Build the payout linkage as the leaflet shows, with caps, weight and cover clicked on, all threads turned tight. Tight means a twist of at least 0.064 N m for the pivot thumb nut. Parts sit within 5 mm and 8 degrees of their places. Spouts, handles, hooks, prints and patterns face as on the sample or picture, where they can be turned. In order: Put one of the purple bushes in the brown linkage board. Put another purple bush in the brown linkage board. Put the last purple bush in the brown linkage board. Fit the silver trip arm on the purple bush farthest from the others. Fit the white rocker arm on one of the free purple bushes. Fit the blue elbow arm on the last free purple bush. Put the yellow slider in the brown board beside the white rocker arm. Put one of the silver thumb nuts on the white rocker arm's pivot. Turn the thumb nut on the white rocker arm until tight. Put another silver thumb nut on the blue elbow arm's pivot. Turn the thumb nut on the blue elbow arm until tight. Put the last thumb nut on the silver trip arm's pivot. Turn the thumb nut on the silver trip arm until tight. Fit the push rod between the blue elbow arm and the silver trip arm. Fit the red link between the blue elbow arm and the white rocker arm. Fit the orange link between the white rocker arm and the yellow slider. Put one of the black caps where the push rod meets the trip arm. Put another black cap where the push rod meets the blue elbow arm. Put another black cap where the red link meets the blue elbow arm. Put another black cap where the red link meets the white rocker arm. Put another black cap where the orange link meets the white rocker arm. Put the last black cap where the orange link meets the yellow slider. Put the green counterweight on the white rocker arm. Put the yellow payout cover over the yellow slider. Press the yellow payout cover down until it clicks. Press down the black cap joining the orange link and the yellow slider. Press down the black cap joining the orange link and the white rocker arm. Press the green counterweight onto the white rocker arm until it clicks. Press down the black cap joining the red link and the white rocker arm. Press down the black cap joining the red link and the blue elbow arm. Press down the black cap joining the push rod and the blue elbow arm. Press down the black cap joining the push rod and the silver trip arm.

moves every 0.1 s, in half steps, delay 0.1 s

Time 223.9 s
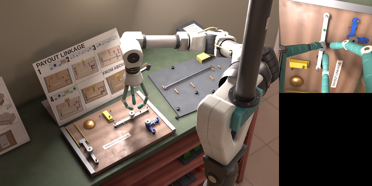C545 R482823567499600500521500402021t500483699i515509699m486509700e564763590

R621496623501482499500
R622498621501482499500
R622498621501482499500
R621498623501482499500
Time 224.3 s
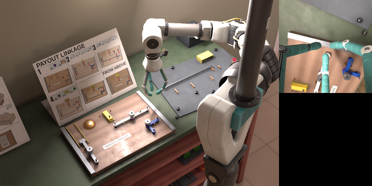C545 R502823588499600500531500405021t500483699i515509699m486509700e588756595

R622498621501482499500
R621498623500484500500
R618502620500484500500
R614512616500486500500
